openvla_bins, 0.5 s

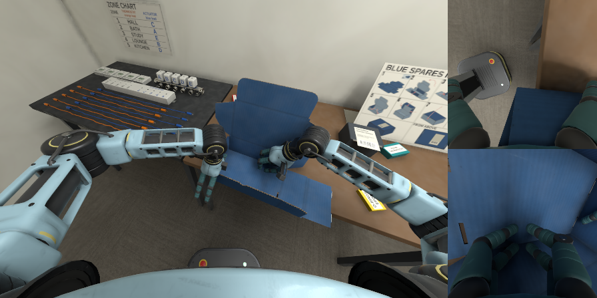R 161 62 590, -35 37 86, -88 -45 -17, 11, tips 18 -14 131, 19 14 131, -19 14 132, -19 -14 131. L -46 106 578, -9 59 81, 33 -74 58, 112, tips 18 95 112, 19 -94 113, -19 -93 114, -19 100 107. Base. Head 0 52. Camera 1346, 0 -62 -78

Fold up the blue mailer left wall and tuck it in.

128 128 128 128 128 128 83 129 128 128 128 128 128 128 128 128 128 128 128 130 133 132 126 133 126 255 128 127 129 128 128 128 128 128 128 128 127 128 128 128 128 128 128
